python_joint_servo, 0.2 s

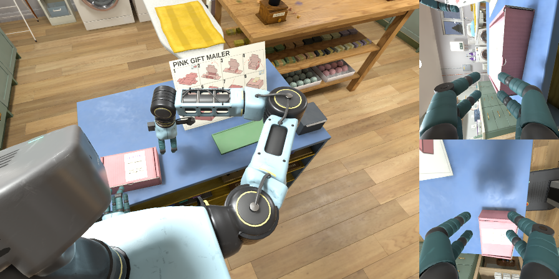R joints 93 50 -96 117 84 -78 -106, 446 -140 968, 15 9 -99, -98 11 -14, 61, tips 18 -38 131, 19 39 131, -19 39 131, -19 -38 131. L joints -10 37 -71 131 -75 -70 82, 332 59 905, 97 -11 -21, -21 3 -98, 28, tips 18 22 131, 19 -22 131, -19 -22 132, -19 22 131. Torso joints 710. Base. Camera -13 -121 1627, 52 -21 -83, -34 -94 2
right.servo_j([1.629, 0.871, -1.675, 2.047, 1.470, -1.365, -1.845])
right.gripper.move(0.061)
right.move_thumb(0.018, -0.038, 0.131)
right.move_index(0.019, 0.039, 0.131)
right.move_middle(-0.019, 0.039, 0.131)
right.move_ring(-0.019, -0.038, 0.131)
left.servo_j([-0.175, 0.640, -1.246, 2.280, -1.308, -1.222, 1.438])
left.gripper.move(0.028)
left.move_thumb(0.018, 0.022, 0.131)
left.move_index(0.019, -0.022, 0.131)
left.move_middle(-0.019, -0.022, 0.132)
left.move_ring(-0.019, 0.022, 0.131)
torso.move(0.710)
base.move(0.000, 0.000, 0.000)

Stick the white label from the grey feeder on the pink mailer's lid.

right.servo_j([1.633, 0.878, -1.674, 2.064, 1.467, -1.367, -1.835])
right.gripper.move(0.060)
right.move_thumb(0.018, -0.039, 0.131)
right.move_index(0.019, 0.038, 0.131)
left.servo_j([-0.180, 0.642, -1.252, 2.283, -1.321, -1.226, 1.441])
left.move_middle(-0.019, -0.022, 0.131)
left.move_ring(-0.019, 0.022, 0.132)
base.move(-0.009, 0.000, 0.000)
